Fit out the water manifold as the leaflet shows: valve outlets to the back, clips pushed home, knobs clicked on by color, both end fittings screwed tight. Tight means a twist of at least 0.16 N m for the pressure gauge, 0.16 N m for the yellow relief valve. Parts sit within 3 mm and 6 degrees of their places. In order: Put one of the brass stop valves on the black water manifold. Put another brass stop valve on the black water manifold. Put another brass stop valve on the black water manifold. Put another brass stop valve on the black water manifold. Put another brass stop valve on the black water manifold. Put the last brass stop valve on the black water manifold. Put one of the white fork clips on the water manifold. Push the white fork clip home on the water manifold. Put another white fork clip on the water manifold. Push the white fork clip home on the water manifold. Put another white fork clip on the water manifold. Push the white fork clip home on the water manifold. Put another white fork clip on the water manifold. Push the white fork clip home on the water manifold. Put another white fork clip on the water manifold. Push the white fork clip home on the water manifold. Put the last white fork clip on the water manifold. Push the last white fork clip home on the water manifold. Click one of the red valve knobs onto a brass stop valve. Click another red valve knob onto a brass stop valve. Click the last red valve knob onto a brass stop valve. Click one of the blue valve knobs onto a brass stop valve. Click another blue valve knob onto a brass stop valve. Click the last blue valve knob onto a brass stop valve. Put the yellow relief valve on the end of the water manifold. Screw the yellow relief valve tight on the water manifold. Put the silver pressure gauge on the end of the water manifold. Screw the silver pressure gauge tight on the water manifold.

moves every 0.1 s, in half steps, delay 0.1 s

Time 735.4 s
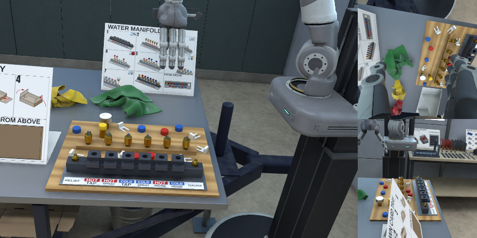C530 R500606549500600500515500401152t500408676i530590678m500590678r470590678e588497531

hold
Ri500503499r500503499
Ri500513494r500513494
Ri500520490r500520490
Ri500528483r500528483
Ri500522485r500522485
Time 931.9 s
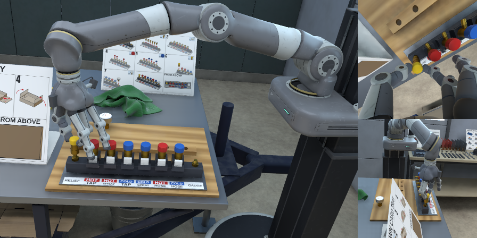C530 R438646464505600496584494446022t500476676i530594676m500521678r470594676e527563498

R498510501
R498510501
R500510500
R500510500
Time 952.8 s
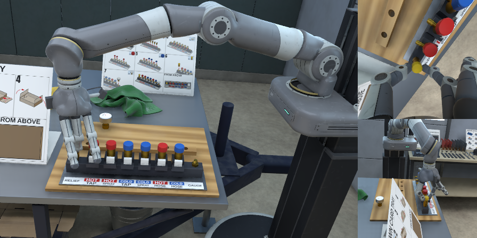C530 R437650464503600494541494409022t500475676i530614666m500520678r470614666e529562494

R502498499500594500500t500510497i500494504r500493504
R502498499500594500500i500497502r500492505
R502498499500594500500r500492505
R499498498500590500500t500508497i500499500m500488496
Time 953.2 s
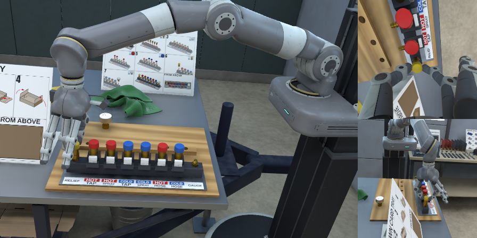C530 R437650464499600494470494405022t500475676i530608671m500520678r470606671e531557491

R500498497500560500500t500503499i500499500m500496499r500501499
R500498497500522503500t500499500i500501500m500501500r500505497
R500500497498470501500t500498500m500502500
R500500497500424500500t500497500i500501500m500504500
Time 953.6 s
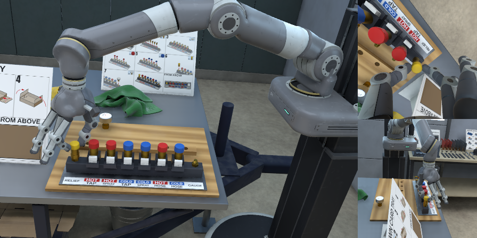C530 R437650464496600496431494428024t500474676i530607670m500521678r470604672e533555488

R498500501500406500500
R498500501500404500500
R500500500500406500500
R500500500500406500500i500505496m500502500r500506496
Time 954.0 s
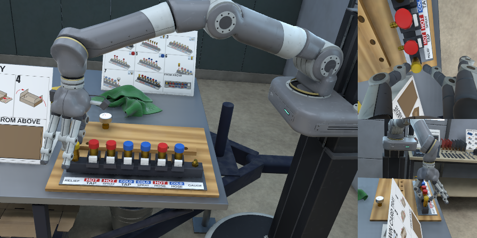C530 R437650463499600494489494401030t500471676i530608670m500524678r470607671e530557492

R498500501500406500500t500501500i500506495r500508494
R501500502500406500500i500505496m500501500r500508494
R502502499502406499500i500510492r500509493e488534514
R500500500500422500500t500506500i500516487m500495500r500512491
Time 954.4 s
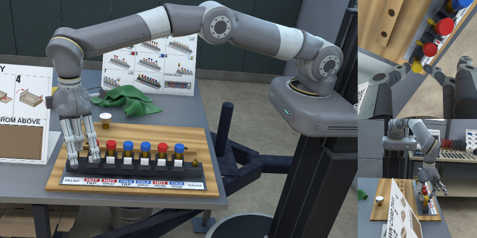C530 R437650464503600495558494418031t500471676i530609670m500526678r470613666e528563495

R498500504500458500500t500501500e493516511
R500500500500484500500m500495500
Rt500501500m500499500
R500500500500518500500t500505498i500504497m500495498r500499501
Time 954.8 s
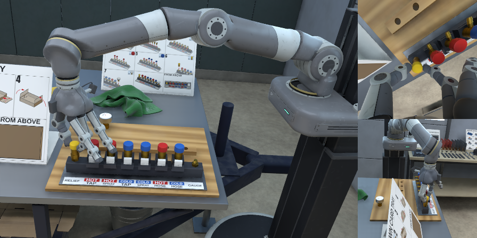C530 R437650464505600497584494446026t500473676i530620661m500522678r470624657e526567497

R500500500500558500500t500509497i500499500m500489496r500495504e508482484
R501500502500586500500t500510497i500494504m500487495r500492507e512472473
R500498500500594500500t500510497i500492506m500486495r500493506
R500498500500594500500i500492506r500492506
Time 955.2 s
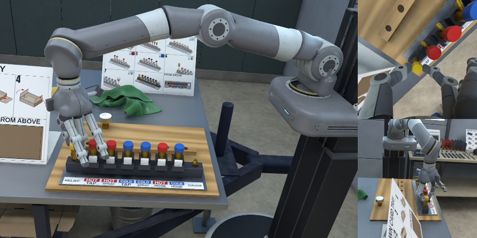C530 R437650464504600495558494419023t500475676i530619662m500521677r470620661e528563494

R500498500500594500500i500492505r500492506
R502498499500594500500i500492505r500492505
R502498499500594500500i500492505r500492505
R502498499500594500500i500492505r500493505
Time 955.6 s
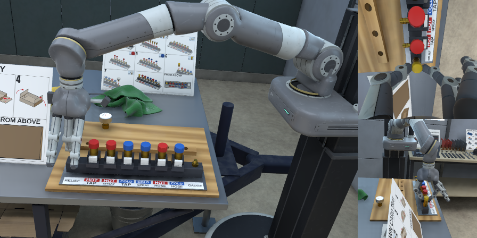C530 R437650464500600494489494401022t500475676i530609668m500521677r470611668e530558492

R502498499501590502500i500492505r500492505
R500498497501560502500i500491504r500495503
R500498497498524501500r500501499
Ri500495502r500500499
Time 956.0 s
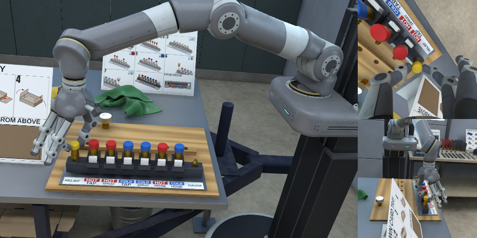C530 R437650464496600496434495425022t500475676i530599674m500520677r470602674e532555489

R500498497500498500500
Rr500496502
Rr500494503
Rt500509497m500489496
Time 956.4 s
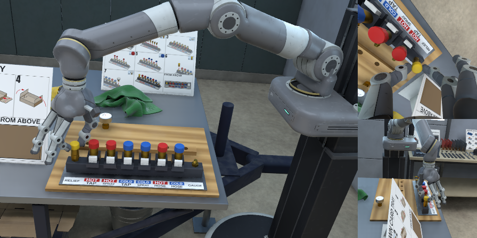C530 R437650464496600496432494427022t500475676i530595676m500520677r470601673e533555489

R500498497500502500500t500504499m500496499r500499500
Rt500499500m500501500r500504498
R500498497500470500500t500498500m500502500
R500500497500428500500t500497500m500503500
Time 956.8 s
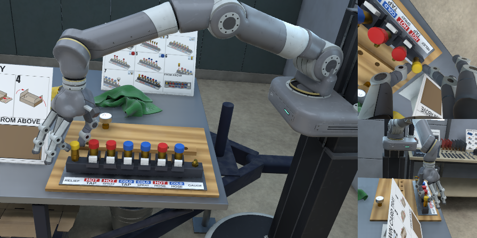C530 R437650464496600496431494428024t500474676i530595676m500521678r470598675e533555488

R500500500499408498500
R498500501499404498500
R498500501500404500500
R501502502500406500500
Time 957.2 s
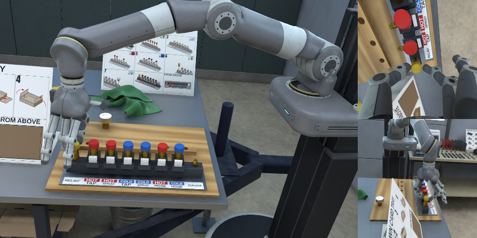C530 R437650463500600494487494401029t500471676i530595676m500524678r470601673e530558492

R500500500500406500500t500501500i500511494m500501500r500509495
R500500500500406500500i500518490m500502500r500514491
R502502499500408500500i500520488r500515490e486528514
R500500500500420500500t500505500i500521485m500496500r500516487e485530522
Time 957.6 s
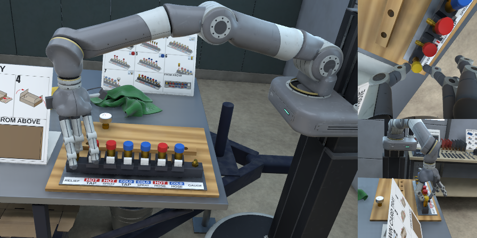C530 R437650464503600495556494418030t500472676i530603672m500525678r470608669e528563494

R498500504500454500500t500501500
R498500501500482500500i500509493r500507494
Rt500501500m500499500
R500500500500516500500t500505499i500499502m500494498r500499502
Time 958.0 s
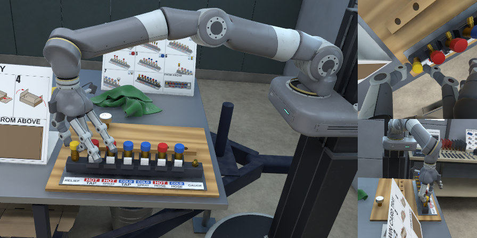C530 R437650464505600497584494446026t500473676i530623658m500523678r470623657e526567497

R501500502500554500500t500509497i500493506m500489496r500494505e508480484
R501500502500582500500t500510497m500486495r500493506e514470473
R500498500500594500500i500492506r500492506
R500498500500596500500t500510497i500492506m500486495r500492506
